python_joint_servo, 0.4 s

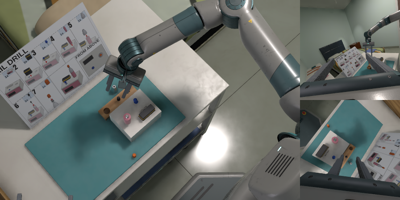R joints 88 22 -101 92 -91 63 -44, 645 1 161, 8 27 -96, 91 37 18, 50. L joints 3 33 47 122 105 -81 135, 489 414 388, 70 -71 -7, -70 -68 -21, 128. Torso joints 719. Camera 178 327 1721, 22 -23 -95, -72 -70 1
right.servo_j([1.544, 0.381, -1.756, 1.600, -1.583, 1.093, -0.762])
right.gripper.move(0.050)
left.servo_j([0.054, 0.579, 0.817, 2.133, 1.826, -1.408, 2.350])
left.gripper.move(0.128)
torso.move(0.719)

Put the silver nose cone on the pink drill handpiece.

right.servo_j([1.523, 0.318, -1.764, 1.431, -1.517, 1.176, -1.228])
